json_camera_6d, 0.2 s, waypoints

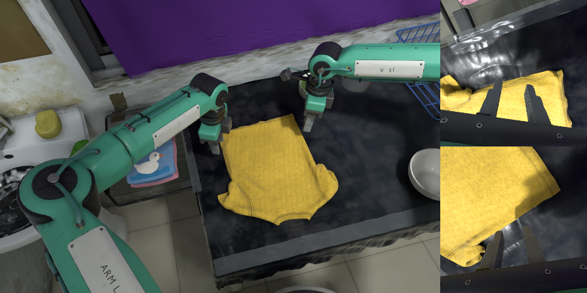R 258 -69 865, 1 67 75, 26 -72 64, 30. L -7 -7 843, 10 57 81, 26 -81 53, 34. Base. Camera 1536, -6 -53 -85
{"right": {"position": [0.258, -0.069, 0.865], "rotation": [-0.965, -0.189, 0.182, 0.262, -0.722, 0.640], "gripper": 0.030}, "left": {"position": [-0.007, -0.007, 0.843], "rotation": [-0.961, -0.156, 0.230, 0.259, -0.805, 0.534], "gripper": 0.034}, "base": [0.000, 0.000, 0.000]}

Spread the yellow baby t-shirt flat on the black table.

{"right": {"position": [0.271, -0.051, 0.853], "rotation": [-0.911, -0.324, 0.256, 0.412, -0.670, 0.618], "gripper": 0.030}, "left": {"position": [-0.009, 0.014, 0.830], "rotation": [-0.909, -0.278, 0.309, 0.400, -0.790, 0.464], "gripper": 0.034}, "base": [0.000, 0.000, 0.000]}
